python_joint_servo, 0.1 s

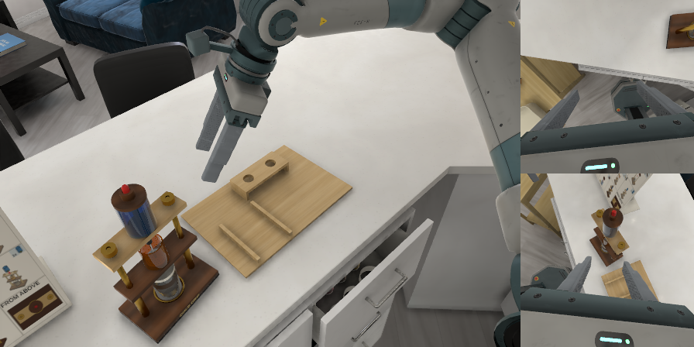R joints 125 55 -103 111 -71 70 11, 599 -225 384, 33 34 -88, 72 -70 0, 70. L joints 109 46 -97 103 105 -94 57, 589 259 276, 0 0 -100, 0 -100 0, 128. Torso joints 800. Base. Camera 230 130 829, 42 -58 -70, -84 -54 -7
right.servo_j([2.190, 0.953, -1.797, 1.940, -1.233, 1.219, 0.186])
right.gripper.move(0.070)
left.servo_j([1.910, 0.798, -1.686, 1.796, 1.828, -1.642, 0.995])
left.gripper.move(0.128)
torso.move(0.800)
base.move(0.000, 0.000, 0.000)

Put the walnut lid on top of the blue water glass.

right.servo_j([2.204, 1.001, -1.795, 1.974, -1.222, 1.245, 0.175])
left.servo_j([1.910, 0.797, -1.687, 1.795, 1.827, -1.642, 0.995])
